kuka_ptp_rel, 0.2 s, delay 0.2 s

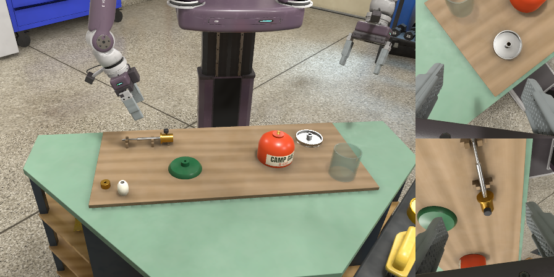R joints 39 59 1 103 -150 -35 23, 373 -357 150, -1 37 -93, -100 -1 1, 94. L joints 38 9 45 104 54 32 46, 371 314 264, 30 -30 -91, -73 -69 -1, 94. Torso joints 936. Base. Camera 1385 -281 711, -82 11 -56, 12 99 3

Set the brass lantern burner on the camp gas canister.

R: PTP_REL {A1 0.35, A2 1.72, A3 0.44, A4 -1.31, A5 1.12, A6 0.44, A7 -1.63}
R: GRIP(64.0)
L: PTP_REL {A1 -2.28, A2 -0.83, A3 0.09, A4 0.55, A5 1.28, A6 -0.15, A7 0.61}
